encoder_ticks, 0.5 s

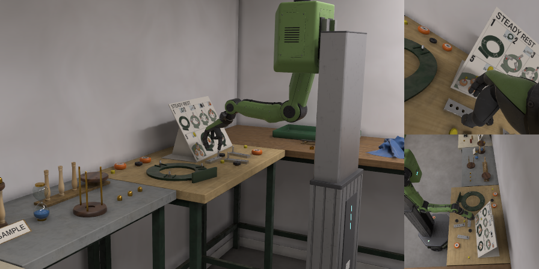R joints 8 3 87 -58 5, 534 -182 74, 0 0 -100, 100 -8 0, 52, tips 15 13 124, 24 80 125, 6 80 125, -10 40 66. Torso joints 944. Base. Camera -631 1657 537, 55 -82 -18, -83 -56 1
2134,2082,3040,1388,2104,52,15,13,124,24,80,125,6,80,125,-10,40,66,944,0,0,2048

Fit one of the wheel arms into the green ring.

2142,2068,2936,1485,2082,52,15,14,124,23,81,125,6,80,125,-10,40,65,944,0,0,2048
